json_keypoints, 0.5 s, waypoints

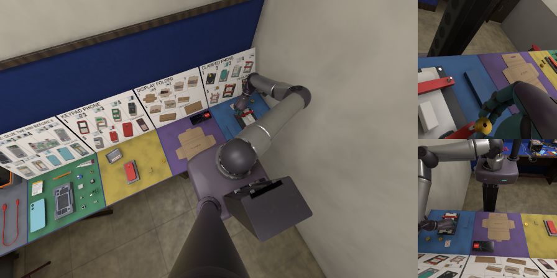R 396 -276 79, -1 3 -100, -59 81 3, 17, tips 15 31 124, 24 64 126, 6 63 124, -10 43 56, -22 42 51. Base. Camera -6 129 933, 33 -14 -93, -39 -92 0
{"arm": {"points": [397.0, -278.9, 199.2, 406.7, -290.8, 78.7, 384.6, -260.6, 79.8], "thumb": [14.9, 31.2, 123.9], "index": [23.6, 64.1, 125.6], "middle": [5.9, 63.1, 124.3], "ring": [-10.3, 43.2, 55.6], "little": [-22.0, 42.2, 51.0]}, "base": [0.0, 0.0, 0.000]}

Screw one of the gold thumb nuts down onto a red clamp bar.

{"arm": {"points": [394.3, -281.0, 191.7, 399.0, -285.7, 71.4, 383.2, -269.4, 72.3], "thumb": [14.9, 40.2, 121.9], "index": [22.6, 56.6, 123.1], "middle": [5.9, 60.1, 123.3], "ring": [-10.5, 43.0, 55.4], "little": [-21.6, 42.2, 51.1]}, "base": [-0.1, 0.0, 0.000]}
